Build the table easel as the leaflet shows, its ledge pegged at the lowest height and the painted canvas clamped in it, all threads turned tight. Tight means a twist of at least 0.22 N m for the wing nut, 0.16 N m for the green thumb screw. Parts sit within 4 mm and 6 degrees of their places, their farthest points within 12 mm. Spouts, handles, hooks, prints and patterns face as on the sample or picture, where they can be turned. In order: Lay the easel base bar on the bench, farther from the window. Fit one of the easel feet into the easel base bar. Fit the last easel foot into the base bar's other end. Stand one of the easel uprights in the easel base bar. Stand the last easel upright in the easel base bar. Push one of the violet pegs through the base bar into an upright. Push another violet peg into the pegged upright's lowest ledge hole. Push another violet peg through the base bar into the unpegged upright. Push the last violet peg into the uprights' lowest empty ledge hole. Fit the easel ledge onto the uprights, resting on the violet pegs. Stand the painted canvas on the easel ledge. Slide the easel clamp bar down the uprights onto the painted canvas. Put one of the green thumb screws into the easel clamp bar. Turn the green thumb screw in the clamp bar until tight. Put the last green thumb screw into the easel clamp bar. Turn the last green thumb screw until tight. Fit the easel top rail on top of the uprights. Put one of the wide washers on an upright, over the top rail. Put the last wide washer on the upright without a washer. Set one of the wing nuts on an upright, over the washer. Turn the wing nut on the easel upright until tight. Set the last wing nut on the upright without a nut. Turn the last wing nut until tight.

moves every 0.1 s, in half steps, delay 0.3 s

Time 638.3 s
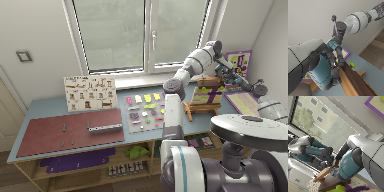C541 R647689516400504503503498600009t523536652i524576654m509556578e723732385 L642684515501600500402501518005t526459633i526423636m509446593e545659445

R500500500e499504502 L498500501500492500500t497496498i501505497m500500497e482506504
Lt497494498i501507497m500501496
hold
Lm500500496
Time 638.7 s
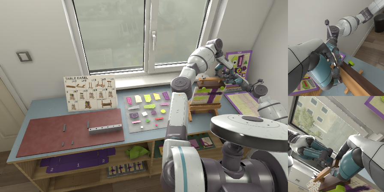C541 R648689516400504503503498600009t523536652i524576654m509556578e723733385 L643684515501600500405501532005t528459633i526422636m509446593e550657444

Lt498496498m500500496
Lm500500496
Rt505534487 Lm500500496
L500500500500500500500t499498499i501503499m500500499
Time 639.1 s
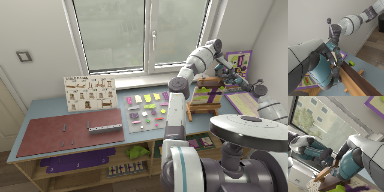C541 R648689516400504503503498600009t523536652i524576654m509556578e723733385 L642684516501600500403501526003t527458633i526423636m509446588e548658445

L501500498500494500500t500500501i500501500m500500502
L499500498500486500500t500501500i500499500e468494504
L496500499500480500500
L496500501500476500500t500501500i500498500
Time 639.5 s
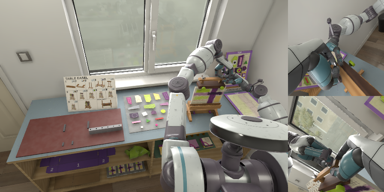C541 R647689516400504503503498600009t523536652i524576654m509556578e723733385 L642684516501600500403501526003t527458633i526423636m509446584e548658445

L498502501500474500500t500502500
L499500502500478500500t500504500i500496500
L500498500501484498500t499504500m500500502
L500492500501490498500t498504500i500498499m500500504
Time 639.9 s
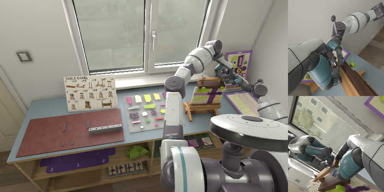C541 R647689516400504503503497600009t523537652i524576654m509556578e723732385 L642684515500600500401500513005t527459633i526422636m509446587e541657445

L498480499m500500505
L500470500t498501500
L500468500m500499502
L501476498t499500500
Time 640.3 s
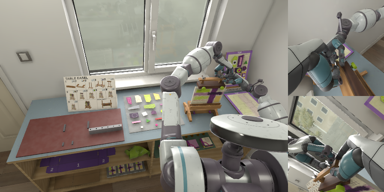C541 R648689516400504503503497600009t523537652i524576654m509556578e723732385 L642684516501600500400501500011t526463633i526418636m509446588e536657446

L500488500m500500501
Lm500500501
hold
hold
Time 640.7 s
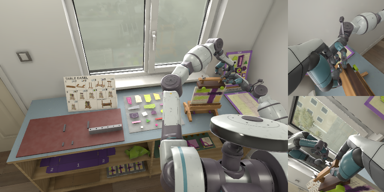C541 R648689516400504503503497600009t523537652i524576654m509556578e723732385 L642678516501600500400501500012t524464633i526418635m509445592e537654445

L480498497t500497500i500503500e475494502
L456496494t500498499i500502499e449496503
L431494494t501493497i501507497m500500497e429500502
L417496494500500500500t500499500i500502500m499500500e421506500
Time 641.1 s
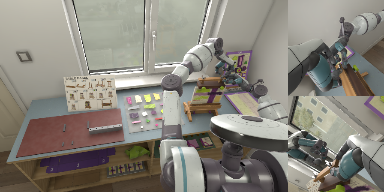C541 R648689516400504503503497600009t523537652i524576654m509556578e723732385 L642678516501600500400501500012t524464633i526418635m509446593e537654445

L417496494t500499500i500503500m500500499e420506497
L419500493499500502500t500494498i501507498m500500497e425510492
L425506492t500501501i500499501m500500501e430508492
L429508494t499502501m500500502
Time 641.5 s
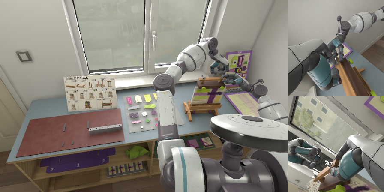C541 R648689516400504503503497600009t523537652i524576654m509556578e723732385 L627677515501600501400501500005t525460632i527423634m508446592e520654445

L439510494
L453504496
L474504497
hold
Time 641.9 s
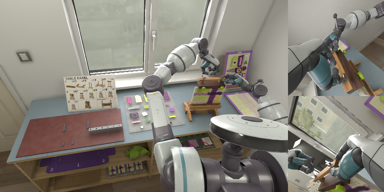C541 R648689516400504503503497600009t523537652i524576654m509556578e723733385 L614678513500600501400500499004t525459632i527424634m508446592e509656444

hold
hold
L500506500500502500500
L500514500500504500500
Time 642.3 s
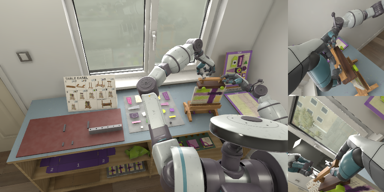C541 R647689516400504503503497600009t523537652i524576654m509556578e723733385 L607678513500600501400500500007t524461633i527422635m508446593e503657443

L500520500500504500500
L499520502500504500500
L499518502500504500500
L500516500500504500500
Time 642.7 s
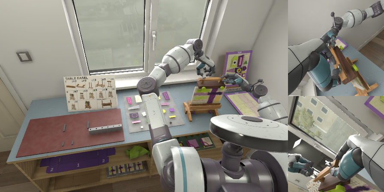C541 R647689516400504503503497600009t523537652i524576654m509556578e723733385 L608680513500600501400500501007t524461633i527422635m508446593e504659443

L502510499
L500504500
L500500500
Lt500497500i500503500
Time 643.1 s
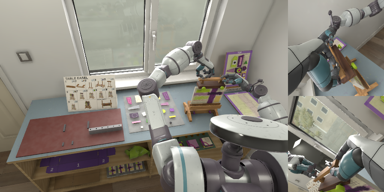C541 R647689516400504503503497600009t523537652i524576654m509556578e723733385 L608684513500600501400500504007t524461633i527422635m508446593e504661443

Li500502499m500500499
Lt500498500i500501500m500500501
Li500501500m500500499
Lt501496498i501505498m500500497
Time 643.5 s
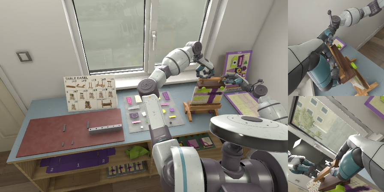C541 R647689516400504503503497600009t523537652i524576654m509556578e723733385 L608684513500600501400500504005t524460633i526424635m508446593e504661443

L501500498t501492497i501508497m500501496
Lt501494497i501506497m500500496
Lt500501501i499497502m500500503
Lt500502501m500500503
Li499496502m500500503
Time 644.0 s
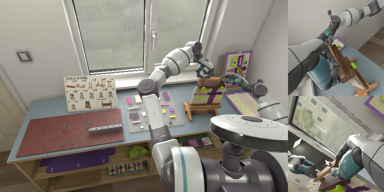C541 R648689516400504503503497600009t523537652i524576654m509556578e723733385 L608684513500600501400500504000t524457632i527428634m509446589e504661443

Lt500501501i500499501m500499501
L500500500500508500500t500501501
L500500500500520500500i500501500m500500501e520500503
L502500501500530500500
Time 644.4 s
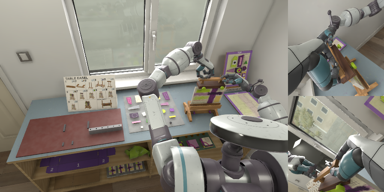C541 R648689516400504503503497600009t523537652i524576654m509556578e723733385 L608684513500600501400500504003t524459633i526424636m509446592e504661443

L502500501500534500500t500499499
L502502499498534499500
L501500498500534500500
L502500499499534502500t500499500e548488505
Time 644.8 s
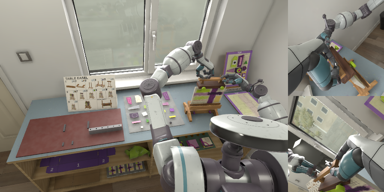C541 R647689516400504503503497600009t523537652i524576654m509556578e723732385 L608684513500600501402500519004t524460634i526425636m509446593e508661444

L502500499499534502500
L502498499499534502500t499498500i500501499
L502500499499534502500
L502500499499534502500t497497499i501503498
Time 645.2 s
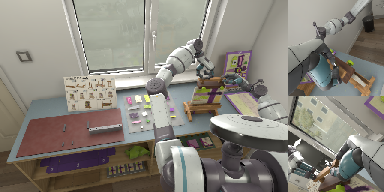C541 R648689516400504503503497600009t523537652i524576654m509556578e723733385 L608684512501600500411501545005t526460634i526424636m509446593e519660446

L501500498500536500500
R500500500 L500500500500498500500t494496498
Lt492496498i501506497
Lt492496498
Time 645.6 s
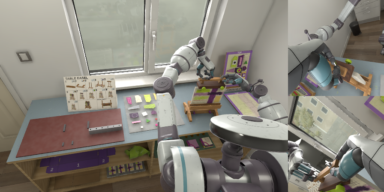C541 R648689516400504503503497600009t523536653i524576654m509556578e723733385 L608684513501600500424501564006t529460634i526422637m509446593e530659446

Lt493496498i501506497
Lt493496498
Lt494498498i501505497
Lt497497498i501505498m500500499
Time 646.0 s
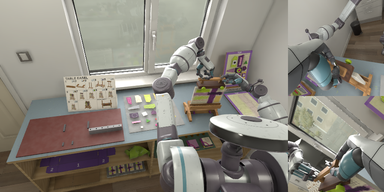C541 R647689516400504503503497600009t523536652i524576654m509556578e723733385 L608684513501600500419501558005t526460634i526422636m509446593e526660446

Lt498494497i501507497m500501496
Lt499492497i502508496
hold
L499498498500498500500t498494498i501506497m500500499
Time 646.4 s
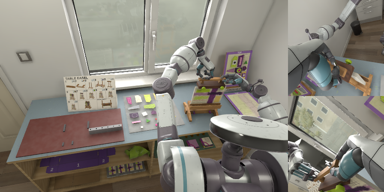C541 R647689516400504503503497600009t523536653i524576654m509556578e723733385 L608684513501600500419501558005t527460633i526423636m509446592e526660446

L499498498500492500500t497500499i500501499m500499501
L499498498500486500500t497504500i500497500m500499503
L501498498500480500500t497505500i500495500
L500498500500476500500t497505500m500500503e462498496
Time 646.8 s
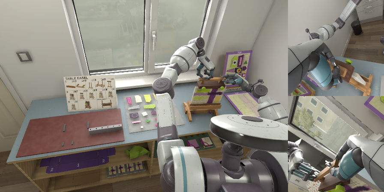C541 R648689516400504503503497600009t523536653i524576654m509556578e723733385 L608684513501600500418501557004t527459633i526423636m509447589e526660446

L498500501500474500500t498504500
L498500499500478500500t499502500m500500501
L500500500500484500500t500499500
L502490501500492500500t500499500
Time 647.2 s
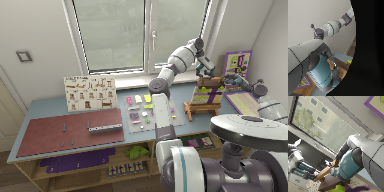C541 R648689516400504503503497600009t523537652i524576654m509556578e723733385 L608684512500600500410500543012t524465633i526419636m509446593e520661446

L500478500
L500468500
L498468499
L500478500
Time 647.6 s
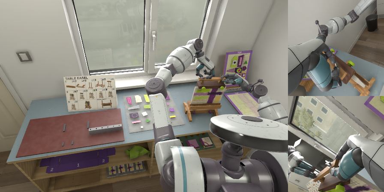C541 R648689516400504503503497600009t523537652i524576654m509556578e723733385 L608683513500600500406500534013t524465633i526418636m509446593e515661445

hold
hold
hold
R498498506 L500486500
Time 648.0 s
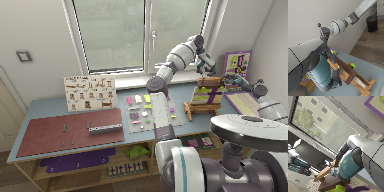C541 R647689516400504503503497600009t523537652i524576654m509556578e723733385 L608677512500600500406500534013t524465633i526418636m509446593e517658445

R499498510t503526491i503478492 L500470500
R500498508t501509498i501492498 L500460500
Rt500499500i501500500 L500466500
Ri501500500e500500500 L500480500e503482497
Ri500501500
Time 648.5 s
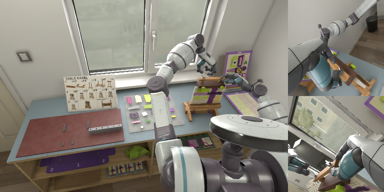C541 R647689518400504503503498600009t523536653i524576654m509556578e722732386 L608674513500600500406500534013t524465633i526418636m509446593e518655445

Rt501500500 L498498499
Rt500498500i499503500
Rt500494500i499507500m500499504
Rt499492500i498510500m500498509
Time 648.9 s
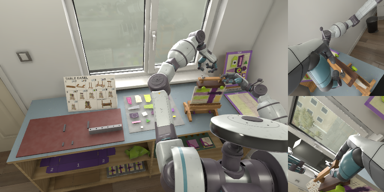C541 R647689518400504503503497600013t523534653i525578655m509556578e722732386 L608670513500600500406500534013t524465633i526418636m509446593e519653444

Rt499495500i499507500m500498509
Rm500499509
R499500502t499501500m500500506
R498500506
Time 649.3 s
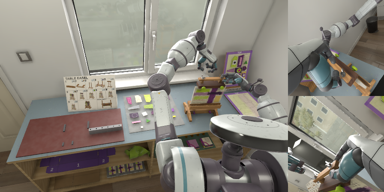C541 R647688518400504503503497600020t523529653i523585655m509555582e722732386 L608670512500600500406500534013t524465633i526418636m509446593e519653444

R499500510m500501502
R499500512
R499500512
R499500512i499500500
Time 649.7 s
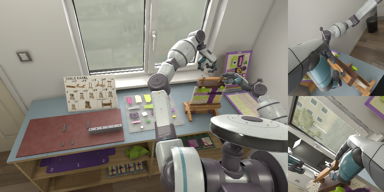C541 R647688518400504503503497600023t521528653i523588655m509554592e721732387 L608670512500600500406500534013t524465633i526418636m509446593e519653444

R499500512
R500500508
hold
Rt500501500
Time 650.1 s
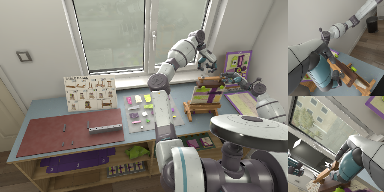C541 R647688520400504503503497600024t521527653i523588655m509555592e720732389 L608670512500600500406500534013t524465633i526418636m509446593e519653444

hold
Rt500502501
R501502498
R500502494
R501500490t500502500
R501500490
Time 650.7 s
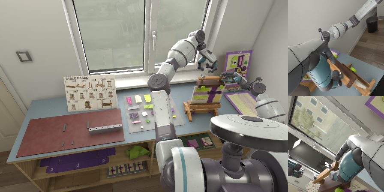C541 R647688521400504503503497600024t521527653i522588655m509555592e720732389 L608670512500600500406500534013t524465633i526418636m509446593e519653444

R501500490t500501499
R503500490t500500499
R513500491
R524498494t500499500
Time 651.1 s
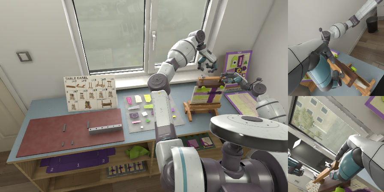C541 R647689520400504503503497600023t521528654i522588655m509555592e721733388 L608670512500600500406500534013t524465633i526418636m509446593e519653444

R536498497
R542498499
R542500499
R535498499
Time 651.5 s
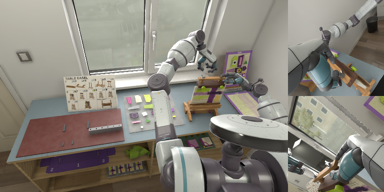C541 R650688518400504503503497600023t521528653i522588655m509555592e722733386 L608670513500600500406500534013t524465633i526418636m509446593e519653444

R519500499
hold
hold
hold
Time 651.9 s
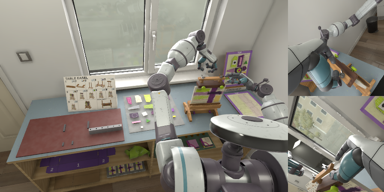C541 R658688518400504503503497600023t521528653i522588655m509555592e723732385 L608670513500600500406500534013t524465633i526418636m509446593e519653444

R519498499t500496500i500503500e510492494 L499484496t500504500i499497499
R541498492t500493500i499507500 L497466487t501507500i499493499
R564494471t500490500i499510500 L490458458t500510502i498490500
R572490449t500489500i499511500 L484466427t500511505i498489505
R569484427t500488500i500511500 L476478405t496511510i498493508e409506486
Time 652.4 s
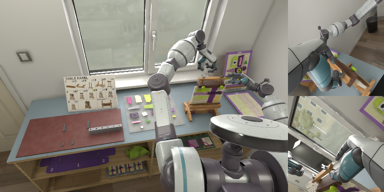C541 R659688518400504503503497600024t521527653i522589655m509555592e724732384 L608669512500600500406500534013t524465633i526418636m509446593e519652444

R560484415t500488500i500511500 L474488396t496511514i497490514e404508480
R551484408t500488500i500511500 L474494398t498509514i498490515e414512481
R546488415t500490500i500510500 L477500407t502510510i499492510e430518483
R536486433i500506500 L484498427t502510504i500491504e444508483
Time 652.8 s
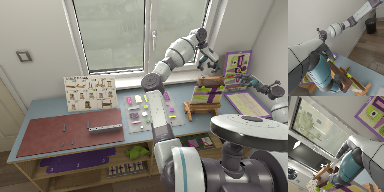C541 R675686506400504504503497600046t521513653i521603655m509555593e733729370 L604662497500600501406499534035t522480641i523405642m509446593e502651441

R525496455 L489502449t502509501i500490501
R514494479 L494498476t500507500
hold
Lt499503500
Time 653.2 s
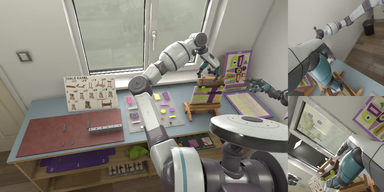C541 R683683491400505504504497600062t521502653i521614655m509555593e739727358 L600662481500600501406499534051t522491653i521394654m509446593e492653439

hold
Lt499501500
R499500498
hold
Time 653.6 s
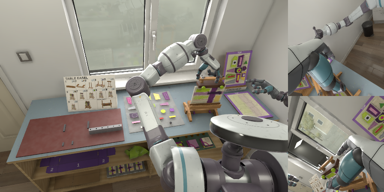C541 R685683489400504503503497600063t521501653i521614655m509555593e740727355 L600661478500600500406500534062t522498653i521385655m509446593e490654438

hold
hold
hold
hold
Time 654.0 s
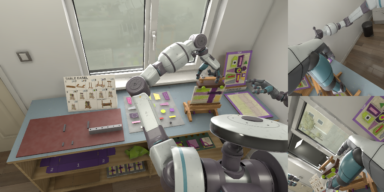C541 R684683489400504503503497600063t521501653i521614655m509555593e740727355 L600661478500600500406500534063t521499653i521385655m509446593e490654438

hold
hold
hold
hold
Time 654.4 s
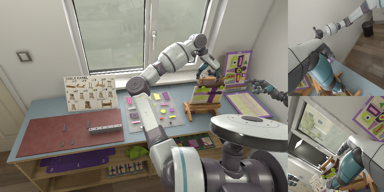C541 R685683489400504503503497600063t521501653i521614655m509555593e740727355 L600661478500600500406500534063t521499653i521385655m509446593e490654438

hold
hold
hold
hold
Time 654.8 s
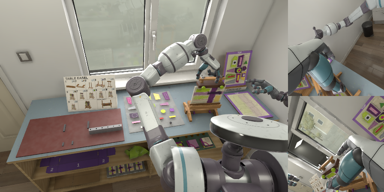C541 R684683489400504503503497600063t521501653i521614655m509555593e740727355 L600661478500600500406500534063t521499653i521385655m509446593e490654438

done
